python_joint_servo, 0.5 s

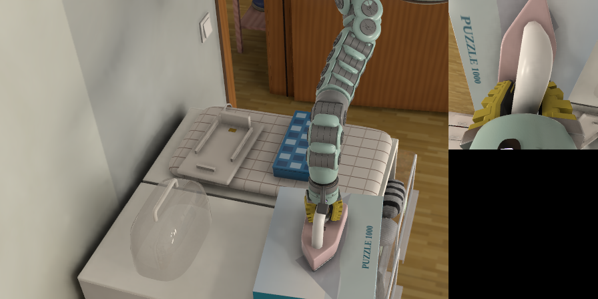R joints -82 14 22 9 -149 29 -18, 528 310 172, 1 1 -100, 90 -43 0, 25. Torso joints 871. Camera 1145 1253 1329, -29 -71 -64, -89 45 -10
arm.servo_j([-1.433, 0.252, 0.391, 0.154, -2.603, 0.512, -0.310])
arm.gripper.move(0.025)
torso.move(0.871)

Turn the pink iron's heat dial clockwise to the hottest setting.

arm.servo_j([-1.601, 0.298, 0.463, 0.059, -2.607, 0.458, 0.127])
arm.gripper.move(0.021)
